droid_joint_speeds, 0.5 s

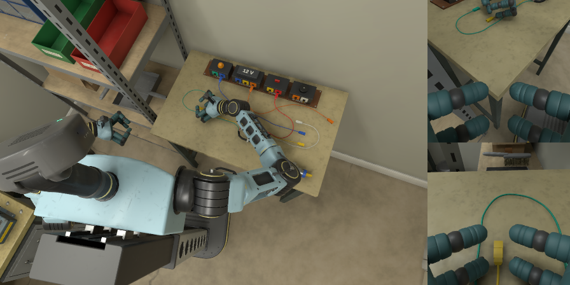R joints 21 47 -45 99 98 -42 27, 469 -81 23, 24 82 -52, 96 -28 0, 18, tips 19 -17 109, 19 17 109, -19 17 109, -19 -17 109. L joints -34 16 19 141 73 -81 31, 319 165 92, 34 -74 -57, -91 -42 0, 17, tips 19 17 109, 19 -17 109, -19 -17 109, -19 17 109. Torso joints 687. Base. Camera 17 -329 983, 29 16 -94, 13 -98 -13

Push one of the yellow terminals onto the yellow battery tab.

[-0.01, -0.02, 0.00, -0.03, 0.00, 0.01, -0.03, 0.85, 0.000, 0.004, 0.000, 0.000, -0.006, 0.000, 0.000, -0.005, 0.000, 0.000, 0.005, 0.000, 0.00, 0.00, 0.00, 0.00, 0.00, 0.00, 0.00, 0.84, 0.000, 0.000, 0.000, 0.000, 0.000, 0.000, 0.000, 0.000, 0.000, 0.000, 0.000, 0.000, 0.000, 0.000, 0.000, 0.000]
